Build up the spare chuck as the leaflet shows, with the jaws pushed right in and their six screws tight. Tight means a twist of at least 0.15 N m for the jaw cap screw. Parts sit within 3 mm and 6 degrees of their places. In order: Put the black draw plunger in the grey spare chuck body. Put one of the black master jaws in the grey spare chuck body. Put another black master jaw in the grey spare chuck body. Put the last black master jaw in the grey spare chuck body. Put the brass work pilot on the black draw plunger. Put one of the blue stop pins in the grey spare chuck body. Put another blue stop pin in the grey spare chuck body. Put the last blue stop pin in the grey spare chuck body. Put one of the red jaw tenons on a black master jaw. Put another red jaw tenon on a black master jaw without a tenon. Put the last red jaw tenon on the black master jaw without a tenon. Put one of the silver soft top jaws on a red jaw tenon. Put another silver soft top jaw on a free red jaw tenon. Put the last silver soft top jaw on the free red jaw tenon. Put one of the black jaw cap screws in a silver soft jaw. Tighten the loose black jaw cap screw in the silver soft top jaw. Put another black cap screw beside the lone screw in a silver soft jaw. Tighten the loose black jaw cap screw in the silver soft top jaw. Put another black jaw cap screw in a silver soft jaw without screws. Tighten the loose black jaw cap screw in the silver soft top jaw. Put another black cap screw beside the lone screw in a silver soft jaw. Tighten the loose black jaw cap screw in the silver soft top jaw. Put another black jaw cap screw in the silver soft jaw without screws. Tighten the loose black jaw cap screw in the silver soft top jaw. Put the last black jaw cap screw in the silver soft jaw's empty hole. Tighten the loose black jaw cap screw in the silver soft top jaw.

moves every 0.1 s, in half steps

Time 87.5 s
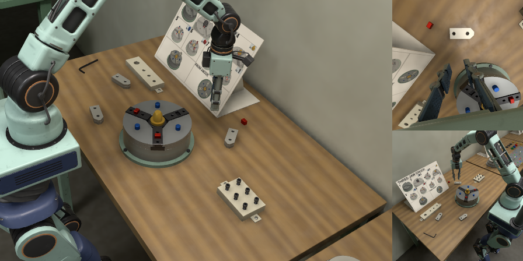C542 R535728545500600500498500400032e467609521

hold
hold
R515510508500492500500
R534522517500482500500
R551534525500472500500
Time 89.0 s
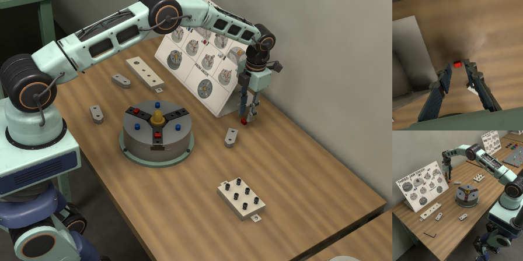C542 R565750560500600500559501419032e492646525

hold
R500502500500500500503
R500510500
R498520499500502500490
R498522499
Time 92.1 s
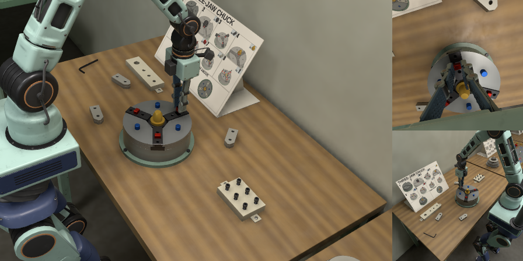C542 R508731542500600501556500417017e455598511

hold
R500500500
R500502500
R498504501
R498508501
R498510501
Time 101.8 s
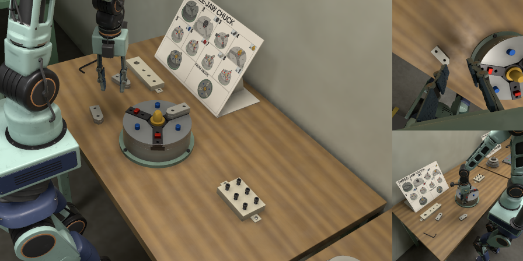C542 R454727554500600500600500501046e433588502

R412574521501444502500
R440592515501450502500
R465588508501462502500
R484570502501476502500
R496542501501488502500
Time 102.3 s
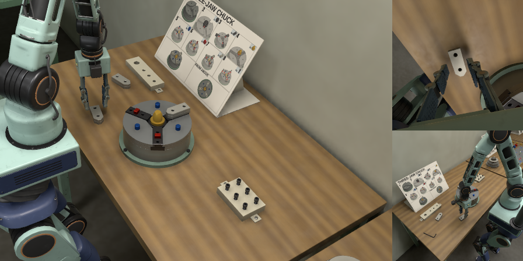C542 R442748557499600500593501536046e438596522

R500518500
hold
R499500498500500500500
R500498500
hold
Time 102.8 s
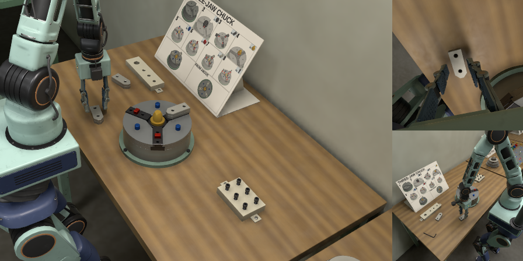C542 R442749557499600500593501537046e439598524

R502508499502500499503
R502522499500500500503
R502530499500500500492
R501528502
R500520500
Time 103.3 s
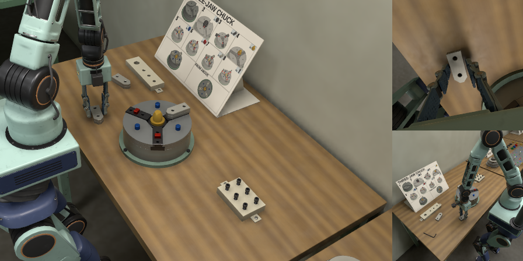C542 R442755557499600500593501537039e440601529

R500508500
hold
R499498498500500500478
R500500500
hold
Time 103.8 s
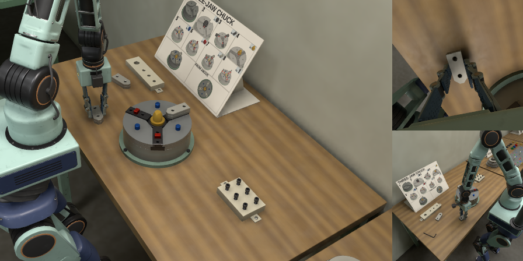C542 R442755556499600500593501537031e440601530

hold
hold
hold
R500476500500494500500
R502448499500486500500
R509418495500476500500
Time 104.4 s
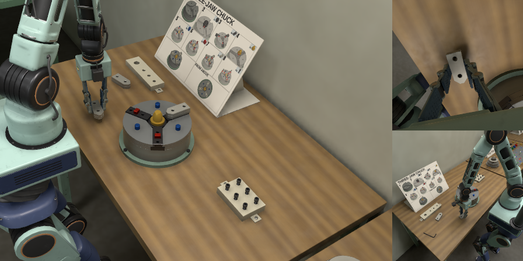C542 R442748556499600500590501544031e440598524

R520400490500468500500e484450400
R540400480500460500500e480456398
R558410471498454501500e480468408
R582440460498454501500e492482436
R600468451498454501500e507492459
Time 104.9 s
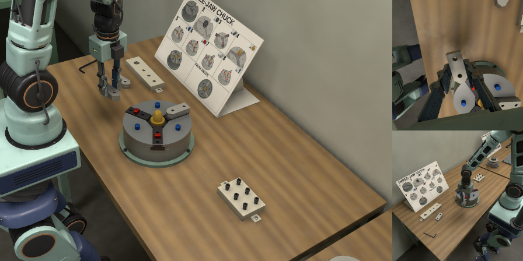C542 R457726549499600500566501575031e435588500

R602494448500458500500
R593506455499464498500
R567516466499476498500
R542522478498484499500
R522514490499492498500
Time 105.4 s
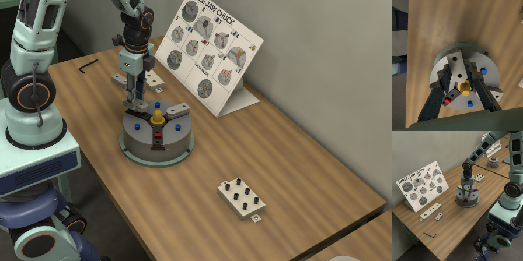C542 R476729540498600500545501589031e444589497

hold
R500500500
hold
hold
R500502500
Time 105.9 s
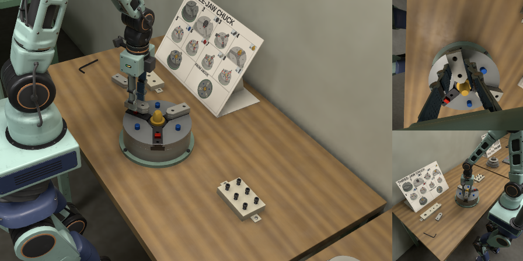C542 R476729540499600500545501589031e444590497

R500506500
R500510500499500498500
R499512498
R498512499
R500510500
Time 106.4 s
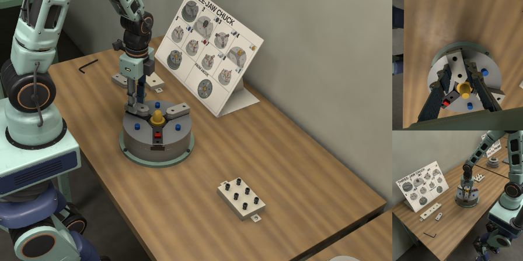C542 R476732539499600500545500589031e446590499

R500510500
R500510500
hold
hold
R498502501500500500515
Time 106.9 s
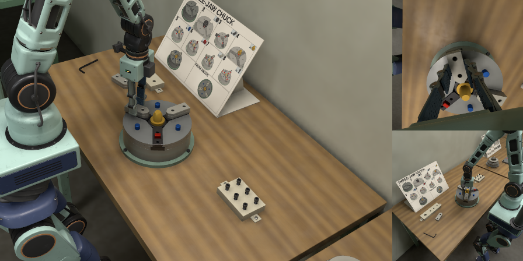C542 R476733539499600500545500589031e447591500

R498502501500500500507
hold
hold
R501496502
R499476504
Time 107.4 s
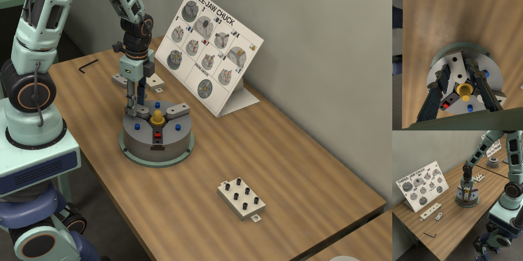C542 R476733540499600500545501589039e447591500

R496458516500502500500
R485458550500504500500
R474470586500508500507
R468484607500510500500
R465492614501510502500
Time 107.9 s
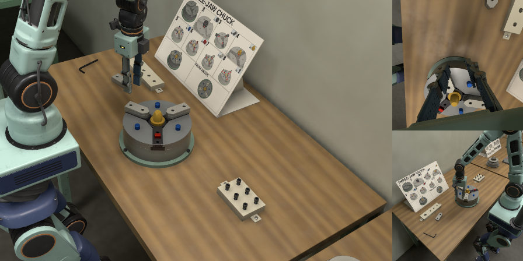C542 R470725559499600500551501586039e444591503

R464496616501510502500
R466502616500512500500
R464510616502512499500
R465520614502512499500
R466536609502512501500
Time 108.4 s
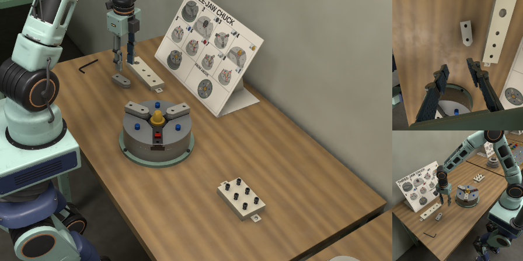C542 R461727590499600499560501580046e448600522

R469556598502510501500
R477576575502510499500
R485586550502508499500
R492574525504504499500
R498556509504504499500
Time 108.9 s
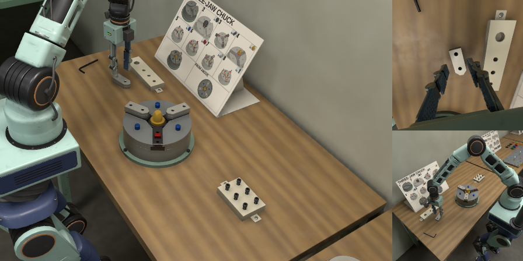C542 R456747605499600499565501576046e450615542

R502530501
hold
hold
hold
R500514500500498500503
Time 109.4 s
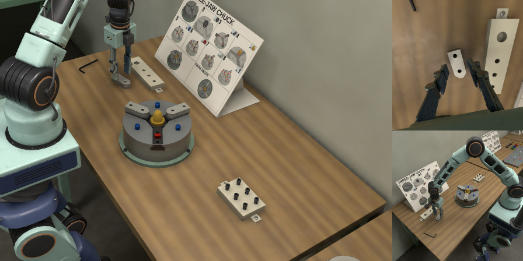C542 R457749605499600500566500575046e450617543

R500528500500498500493
R500532500
R500526500
R500512500
hold
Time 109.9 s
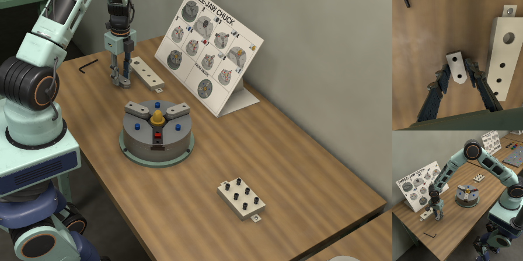C542 R457755605499600500565501576039e451621546

hold
R500500500500500500479
hold
hold
hold
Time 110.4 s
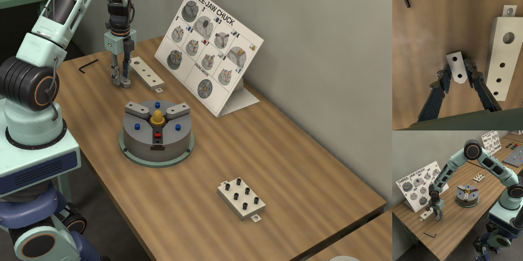C542 R457755605499600500565501576031e451621546

hold
hold
R499476498500514500500
R501448496500532500500
R506416486500556500500
R513402471500578500500
